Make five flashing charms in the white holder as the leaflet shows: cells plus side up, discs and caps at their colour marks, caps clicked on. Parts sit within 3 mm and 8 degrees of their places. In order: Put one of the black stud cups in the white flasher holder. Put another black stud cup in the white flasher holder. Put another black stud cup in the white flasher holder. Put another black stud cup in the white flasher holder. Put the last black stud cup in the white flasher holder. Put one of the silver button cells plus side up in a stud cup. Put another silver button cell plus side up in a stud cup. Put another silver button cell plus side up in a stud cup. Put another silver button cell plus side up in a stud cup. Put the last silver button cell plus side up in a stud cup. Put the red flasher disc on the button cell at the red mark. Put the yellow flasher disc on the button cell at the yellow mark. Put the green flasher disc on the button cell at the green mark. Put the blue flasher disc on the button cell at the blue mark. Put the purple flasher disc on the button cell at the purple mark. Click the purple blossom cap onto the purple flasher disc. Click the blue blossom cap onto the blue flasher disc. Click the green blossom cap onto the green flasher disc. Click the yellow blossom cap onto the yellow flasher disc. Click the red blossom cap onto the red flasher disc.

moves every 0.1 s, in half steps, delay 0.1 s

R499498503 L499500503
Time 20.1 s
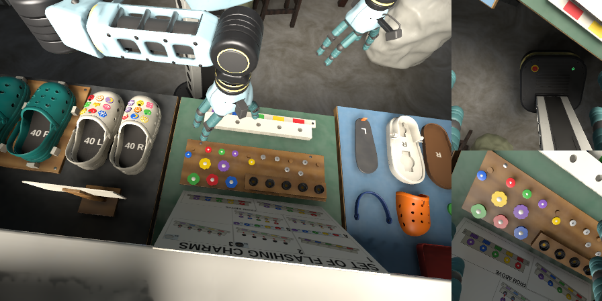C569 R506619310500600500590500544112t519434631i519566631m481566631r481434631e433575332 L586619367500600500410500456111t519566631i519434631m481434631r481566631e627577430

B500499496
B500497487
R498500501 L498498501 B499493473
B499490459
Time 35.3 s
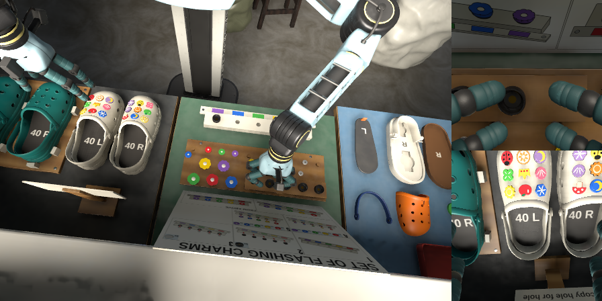C569 R410619329500600500599500484112t519434631i519566631m481566631r481434631e363575389 L539666283496595468401500511028t519522609i519478609m481477609r481522609e584595361

hold
hold
L499498503
hold
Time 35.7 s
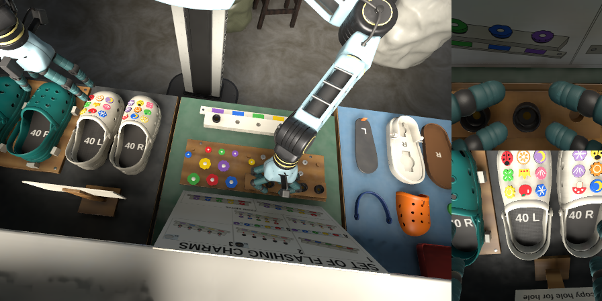C569 R410619329500600500599500484112t519434631i519566631m481566631r481434631e363575389 L541667280497594467401501511028t519522609i519478609m481477609r481522609e584595361

L501502502
L500510500
L498518501e494498494
L498520501e491504493
L498516501e495500496
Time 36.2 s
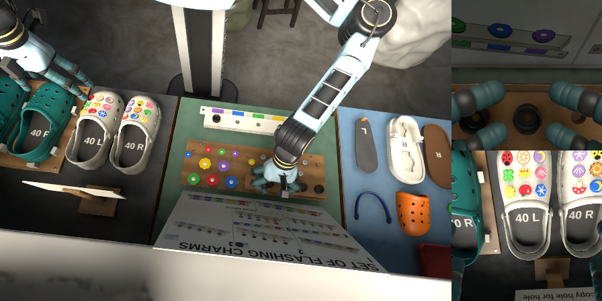C569 R410619329500600500599500484112t519434631i519566631m481566631r481434631e363575389 L541668280497594467401501511028t519522609i519478609m481477609r481522609e583595360

hold
L501504502
hold
hold
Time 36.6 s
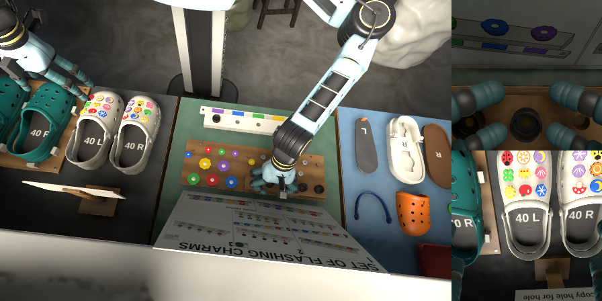C569 R410619329500600500599500484112t519434631i519566631m481566631r481434631e363575389 L541671280497594466401501511028t519522609i519478609m481477609r481522609e583595360

L499498503
Lt500489500i500511500m500511500r500489500
L499500503t500498499i500503499m500503499r500497499
Lt500497500i500504500m500504500r500496500
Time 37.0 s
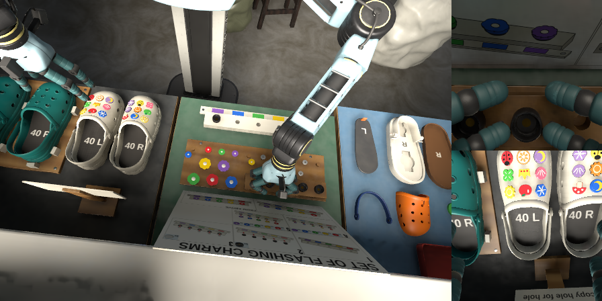C569 R410619329500600500599500484112t519434631i519566631m481566631r481434631e363575389 L541671280497594466401501511024t519520609i519480609m481479609r481520609e583595360

Lt500495500i500505500
Lt500495500i500505500m500500501r500500501
Lt500495500i500505500m500499500r500501500
Lt500501499i500501499m500503499r500497499
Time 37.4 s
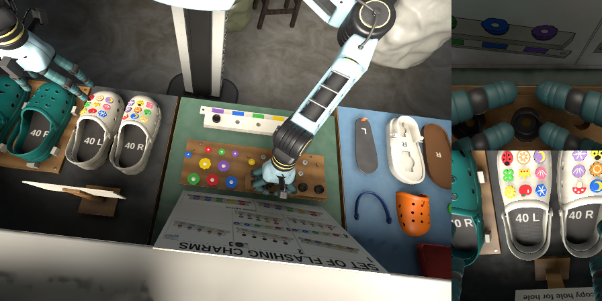C569 R409619329500600500599500484112t519434631i519566631m481566631r481434631e363575389 L541671280497594466401501511010t519513609i519487609m481483609r481517609e583595360

Lt500500498i500501498m500505497r500495497
hold
Lt500498499i500502498m500505498r500495498
L499490503i500502499
L499472503
L491458520i500501500
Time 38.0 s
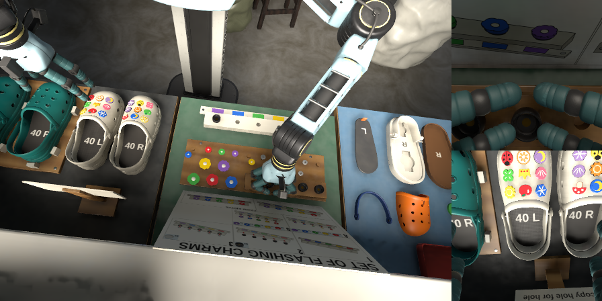C569 R409619329500600500599500484112t519434631i519566631m481566631r481434631e363575389 L541670280497594467401501511006t519512607i519489607m481484609r481516609e583595360

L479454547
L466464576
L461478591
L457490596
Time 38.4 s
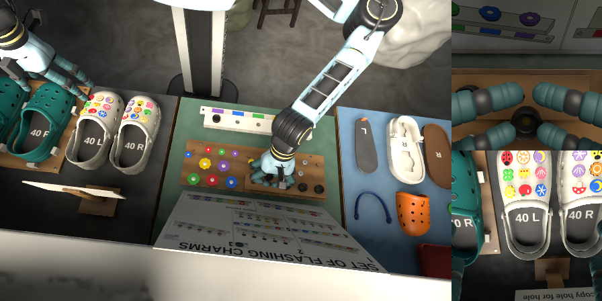C569 R410619329500600500599500484112t519434631i519566631m481566631r481434631e363575389 L538664286497594466401501511005t519511607i519490607m481484609r481516609e586593363

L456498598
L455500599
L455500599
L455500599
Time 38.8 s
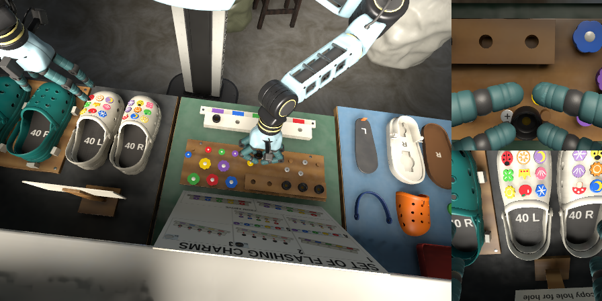C569 R410619329500600500599500484112t519434631i519566631m481566631r481434631e363575389 L531663302497594466401501511005t519511607i519490607m481484609r481516609e591593368

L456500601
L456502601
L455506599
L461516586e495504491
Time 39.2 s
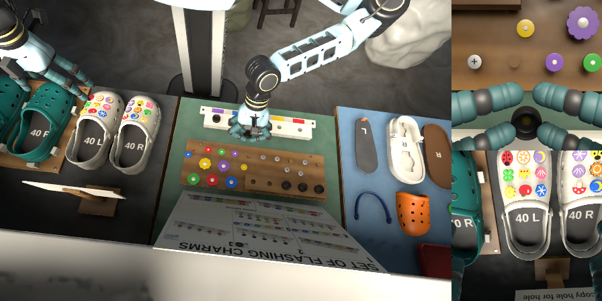C569 R410619329500600500599500484112t519434631i519566631m481566631r481434631e363575389 L524663319497594466401501511005t519511607i519490607m481484609r481516609e592593371

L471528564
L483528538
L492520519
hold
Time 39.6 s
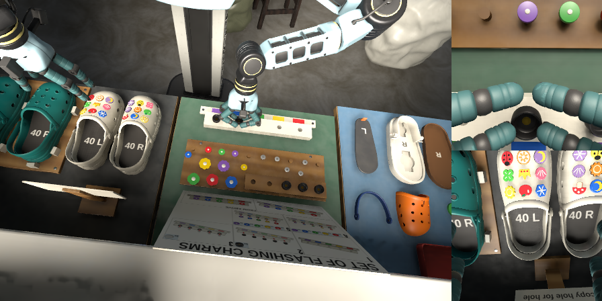C569 R409619329500600500599500484112t519434631i519566631m481566631r481434631e363575389 L518666331497594466401501511005t519511607i519490607m481484609r481516609e591595369

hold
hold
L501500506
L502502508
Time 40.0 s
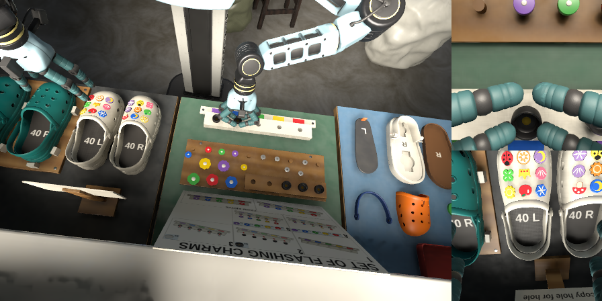C569 R410619329500600500599500484112t519434631i519566631m481566631r481434631e363575389 L518667331497594466401501511005t519511607i519490607m481484609r481516609e591595369

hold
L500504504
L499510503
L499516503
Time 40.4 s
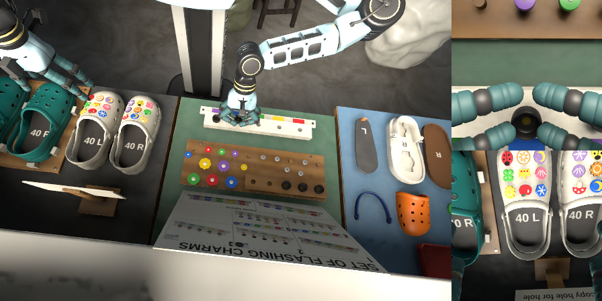C569 R409619329500600500599500484112t519434631i519566631m481566631r481434631e363575389 L518668332497594467401501511005t519511607i519490607m481484609r481516609e591595369

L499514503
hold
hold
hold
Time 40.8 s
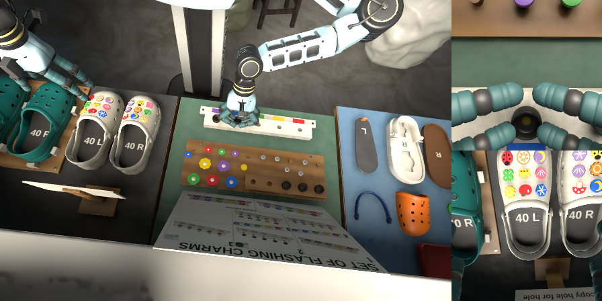C569 R409619329500600500599500484112t519434631i519566631m481566631r481434631e363575389 L518670332497594467401501511005t519511607i519490607m481484609r481516609e591596369

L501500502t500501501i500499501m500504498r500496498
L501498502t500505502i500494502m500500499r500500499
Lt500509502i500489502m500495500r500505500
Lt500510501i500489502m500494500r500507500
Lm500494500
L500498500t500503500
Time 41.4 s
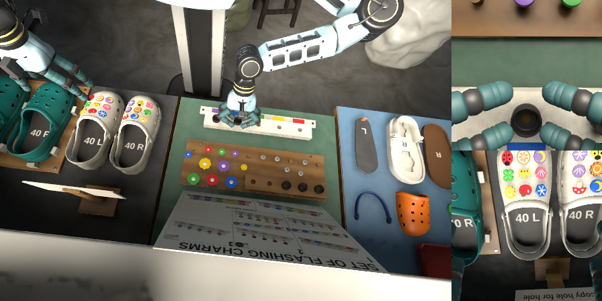C569 R409619329500600500599500484112t519434631i519566631m481566631r481434631e363575389 L518670332497594467401501511018t519518609i519483608m481482609r481518609e591596369

hold
L500496500
L501484502
L506474494
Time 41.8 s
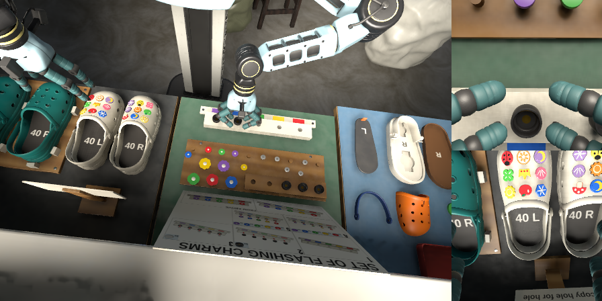C569 R409619329500600500599500484112t519434631i519566631m481566631r481434631e363575389 L518670332497594467401501511028t519522609i519478609m481477609r481523609e591596369

L526474461
L551484425
L568492396
L577496387
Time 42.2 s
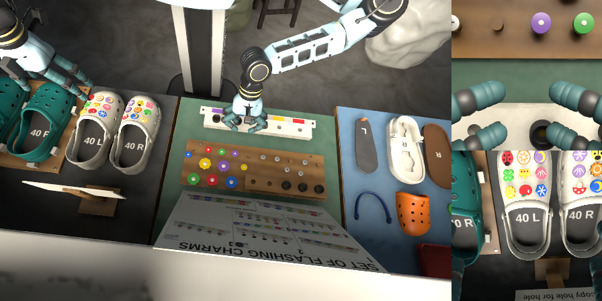C569 R409619329500600500599500484112t519434631i519566631m481566631r481434631e363575389 L522666327497594467401501511028t519522609i519478609m481477609r481523609e592594371

L578498386
L578498386
L578498386
L577496384
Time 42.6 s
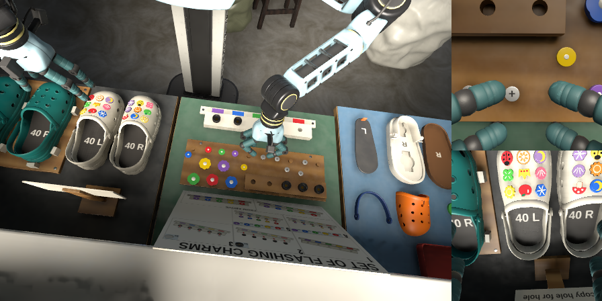C569 R410619329500600500599500484112t519434631i519566631m481566631r481434631e363575389 L536666304497594467401500512028t519522609i519478609m481477609r481523609e593593372

L577498384
L574498390e472496461
L560500410e471500464
L544500437
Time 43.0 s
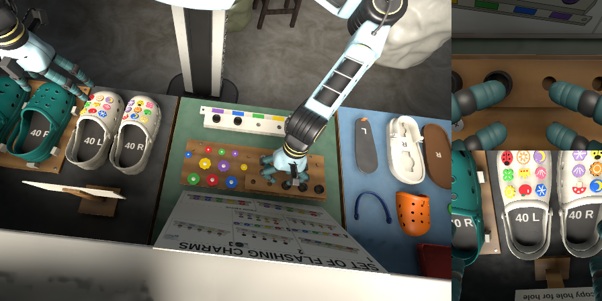C569 R410619329500600500599500484112t519434631i519566631m481566631r481434631e363575389 L549666285496595468401500512028t519522609i519478609m481477609r481523609e590593367

L523500465
hold
hold
hold
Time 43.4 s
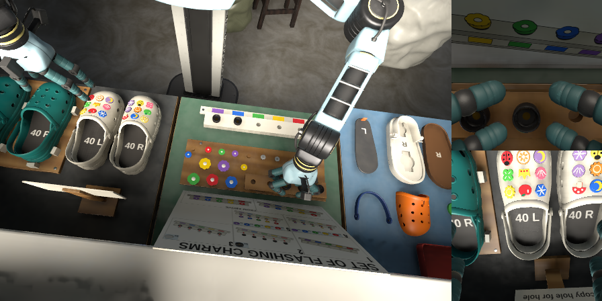C569 R410619329500600500599500484112t519434631i519566631m481566631r481434631e363575389 L554666278497594467401500511028t519522609i519478609m481477609r481523609e587593364

L499500503
hold
hold
hold
L499500503
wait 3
L499506503
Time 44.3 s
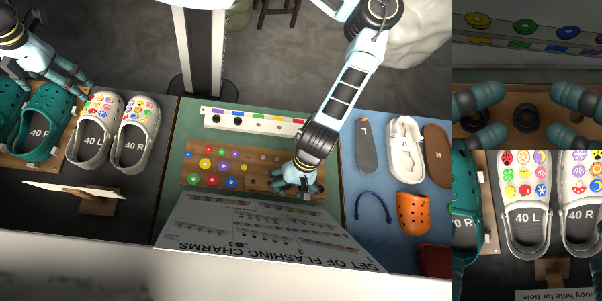C569 R410619329500600500599500484112t519434631i519566631m481566631r481434631e363575389 L554667278497594466401501511028t519522609i519478609m481477609r481523609e587593364

L499512503
L499518503
L499518503
L499514503
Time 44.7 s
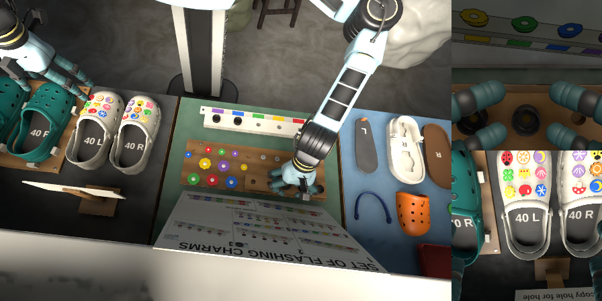C569 R410619329500600500599500484112t519434631i519566631m481566631r481434631e363575389 L553669278497594466401501511028t519522609i519478609m481477609r481523609e587594363

hold
hold
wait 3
L500498500
L500496500
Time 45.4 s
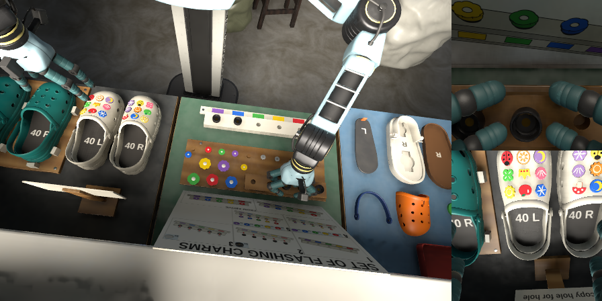C569 R410619329500600500599500484112t519434631i519566631m481566631r481434631e363575389 L553671278497594466401501511028t519522609i519478609m481477609r481523609e586595363

hold
hold
hold
L499500503t500494500i500506500m500506500r500494500
L499502503t500496500i500503500m500503500r500497500
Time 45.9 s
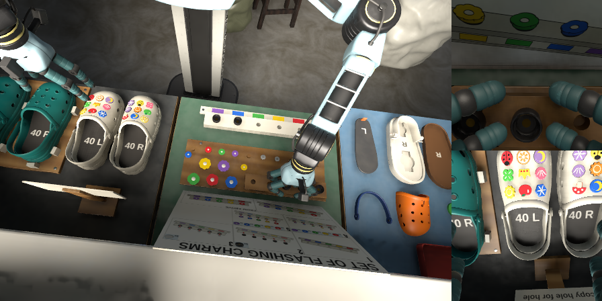C569 R410619329500600500599500484112t519434631i519566631m481566631r481434631e363575389 L554670278497594466401501511028t519522609i519478609m481477609r481523609e586595363

Lt500498498i500504498m500504498r500496498
Lt500495500i500505500m500505500r500495500
hold
Li500504501m500504501r500496501
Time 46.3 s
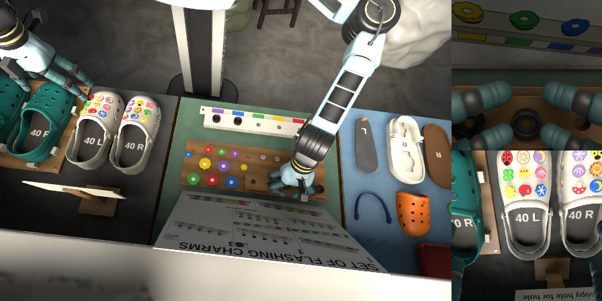C569 R410619329500600500599500484112t519434631i519566631m481566631r481434631e363575389 L554671278497594466401501511016t519516609i519484609m481483608r481517608e586595363

Lt500501500i500501500m500500501r500499500
Lt500499498i500503498m500503498r500497498
Lt500498498i500503497m500504497r500496497
L499498503t500497499i500504498m500505498r500495498
L499482503i500502499m500505498
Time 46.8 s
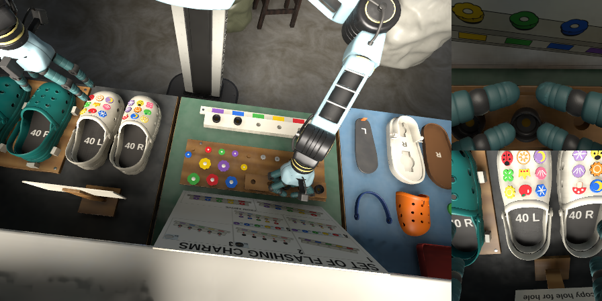C569 R410619329500600500599500484112t519434631i519566631m481566631r481434631e363575389 L553671278497594467401501511010t519514608i519487608m481484609r481516609e586595363

L496464509
L489454532
L479458562
L470470583
